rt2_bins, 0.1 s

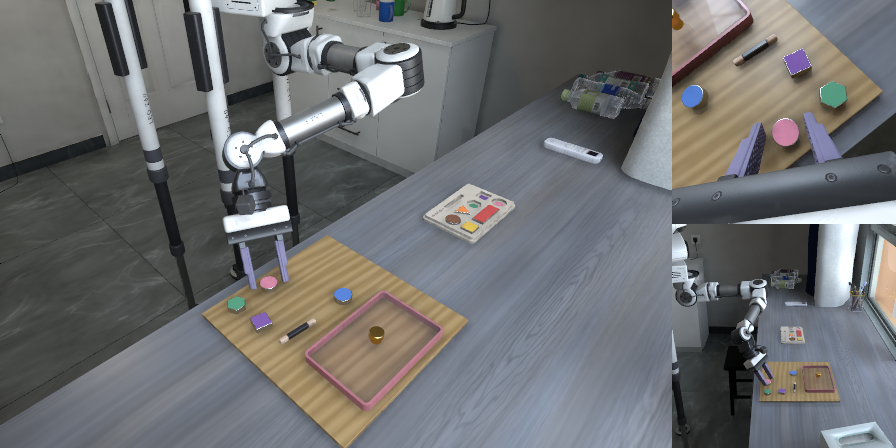R 484 -536 809, 40 -41 -82, -72 -69 -1, 46. Base. Camera 838 -1024 1362, -34 73 -59, 91 42 0

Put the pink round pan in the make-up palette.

0 128 128 128 128 128 128 195 128 128 128
